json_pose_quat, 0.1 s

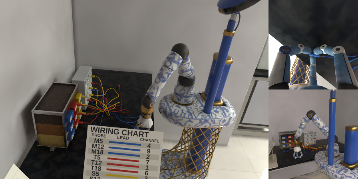R 381 256 19, 1 -1 -100, 22 -98 1, 11, tips 0 -15 131, 9 5 131, -14 7 131. Base. Camera 677 1334 990, -17 -85 -50, -99 15 7
{"arm": {"position": [0.381, 0.256, 0.019], "rotation": [0.004, 0.994, 0.110, 0.005], "gripper": 0.011, "thumb": [0.000, -0.015, 0.131], "index": [0.009, 0.005, 0.131], "middle": [-0.014, 0.007, 0.131]}, "base": [0.000, 0.000, 0.000]}

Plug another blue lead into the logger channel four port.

{"arm": {"position": [0.382, 0.260, 0.020], "rotation": [0.004, 0.994, 0.106, 0.005], "gripper": 0.001, "thumb": [0.000, -0.011, 0.128], "index": [0.002, 0.006, 0.128], "middle": [-0.004, -0.001, 0.123]}}
